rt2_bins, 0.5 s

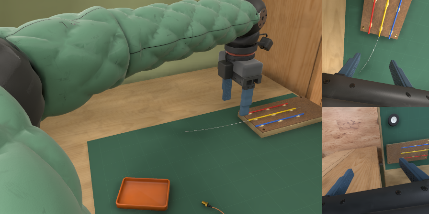R 752 -425 1017, 0 0 -100, 0 100 0, 110. L 827 -100 870, 0 0 -100, -100 8 0, 70. Camera 381 264 1202, 80 -30 -52, -38 -92 -6

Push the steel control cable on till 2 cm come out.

0 128 128 128 128 128 128 0 129 142 150 128 128 128 92
